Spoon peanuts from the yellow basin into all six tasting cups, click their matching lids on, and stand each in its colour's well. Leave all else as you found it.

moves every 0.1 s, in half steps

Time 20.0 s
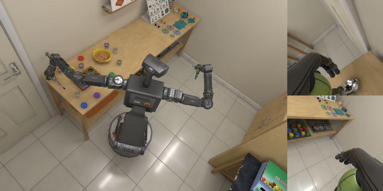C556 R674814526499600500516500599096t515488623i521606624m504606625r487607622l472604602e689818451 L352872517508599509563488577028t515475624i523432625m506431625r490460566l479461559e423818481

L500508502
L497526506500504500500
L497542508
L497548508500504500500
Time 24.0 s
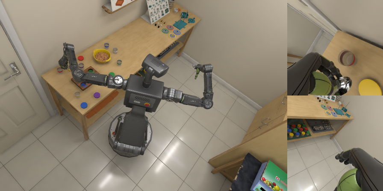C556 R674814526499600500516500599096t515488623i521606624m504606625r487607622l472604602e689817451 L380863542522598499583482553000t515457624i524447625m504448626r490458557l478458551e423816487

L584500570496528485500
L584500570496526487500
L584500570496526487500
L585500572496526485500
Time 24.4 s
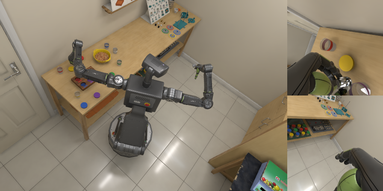C556 R674814526499600500516500599096t515488623i521606624m504606625r487607622l472604602e689817451 L401864559531594489591474533000t515458624i524447625m505448626r490458556l478458551e425813497

L585500572496528485500
L583500572496528487500
L584500570496526487500e530480566
L584500570496526487500
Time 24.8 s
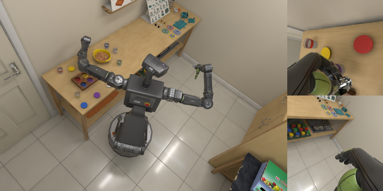C556 R674814527499600500516500599096t515488623i521606624m504606625r487607622l472604602e689818451 L419864574537590478593466516000t515458624i524447625m505448626r490458556l478458551e430810511

L584500570496526487500
L584502570496526487500
L584500570496526487500
L584500570496528487500
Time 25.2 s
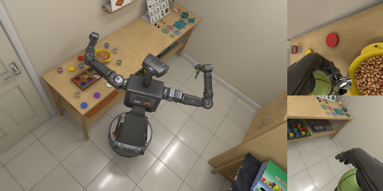C556 R674814527499600500516500599096t515488623i521606624m504606625r487607622l472604602e689818451 L438864589540586467590457499000t515458624i524447625m505448626r490458556l478458551e439808527

L576500563497524490500
L566500553497520490500t502471485i496515493r500499500
L544500534499514494500
L518498515
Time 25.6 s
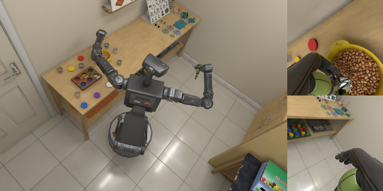C556 R675814527499600500516500599096t515488623i521606624m504606625r487607622l472604602e689818451 L451865600540582459586451487000t515458624i526448624m505448626r490457556l478458551e451809540

hold
hold
hold
Li492514493
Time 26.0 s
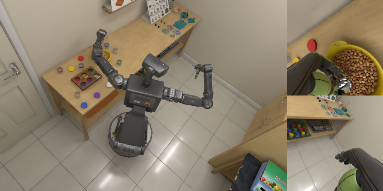C556 R674814527499600500516500599096t515488623i521606624m504606625r487607622l472604602e689818451 L452865601540582459586451485000t515458624i527449624m505447626r490457556l478458551e451809540

hold
L499498496
Lt504471485i497514493
hold
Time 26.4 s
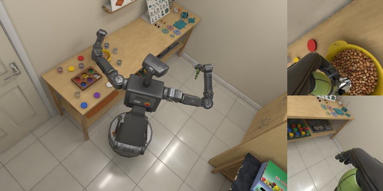C556 R675814527499600500516500599096t515488623i521606624m504606625r487607622l472604602e689818451 L452865601540582459586451485000t514457624i522447625m505448626r490457556l478458551e451809539

hold
L504518499497506496500
L508538499493510491500
L510546499495508493500
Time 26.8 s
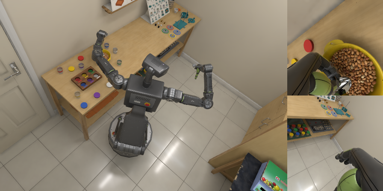C556 R675814527499600500516500599096t515488623i521606624m504606625r487607622l472604602e689818451 L453868600540580456584449484000t514457624i522447625m505448626r490457556l478458551e453811541

L506542499497506496500
L502536498
L500528498
L500516498t505470485i499514494m500516491
